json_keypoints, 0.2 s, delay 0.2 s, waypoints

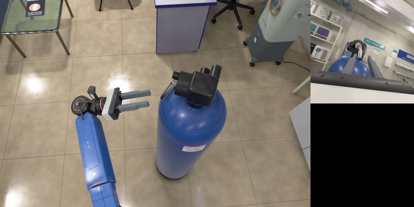R 896 50 1249, 22 -91 35, -97 -15 21, 44. Camera 517 -75 2026, 43 10 -90, 25 -97 1
{"arm": {"points": [870.1, 159.2, 1206.4, 926.9, 54.8, 1242.1, 865.5, 45.4, 1255.7]}}

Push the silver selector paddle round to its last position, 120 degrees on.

{"arm": {"points": [890.0, 103.6, 1217.1, 947.1, -1.0, 1252.1, 885.9, -10.4, 1266.3]}}
